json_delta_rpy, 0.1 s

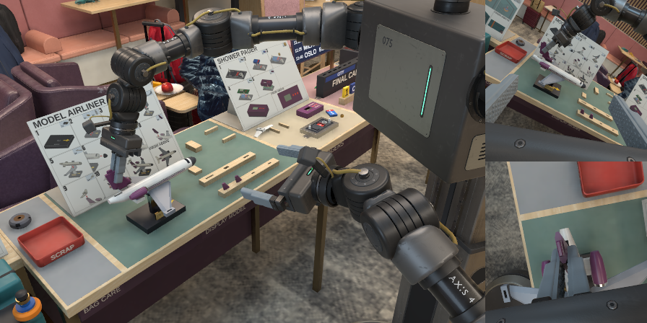R 725 -291 184, 29 18 -94, 52 -86 0, 6. L 439 54 346, 51 -84 -19, -78 -55 30, 110. Base. Camera 667 704 787, -23 -82 -52, -96 29 -3

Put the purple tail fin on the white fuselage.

{"right": {"position": {"x": 3.6, "y": 2.5, "z": -2.6}, "grip": 0.00}}
